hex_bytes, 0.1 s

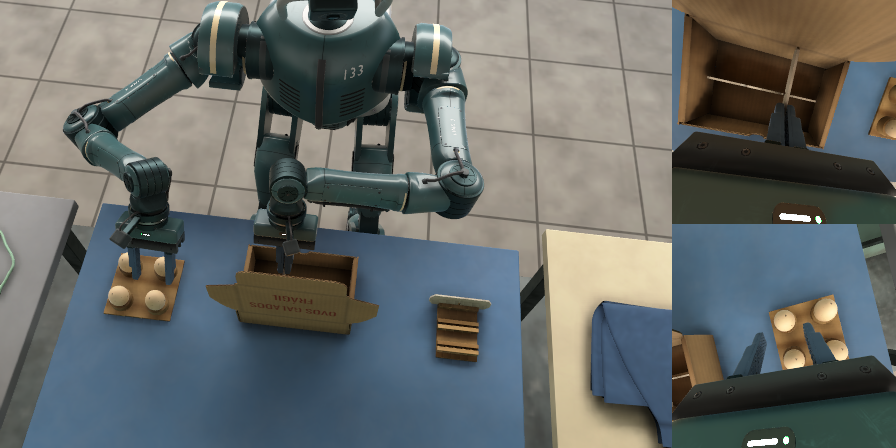R -305 1098 469, -8 87 -49, -99 0 15, 53. L -58 1099 491, -5 94 -33, -99 -1 10, 2. Base. Camera 1189, 3 88 47, 100 -4 0

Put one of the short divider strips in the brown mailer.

8008008008008008008577DC80084B800800800F6D800800800
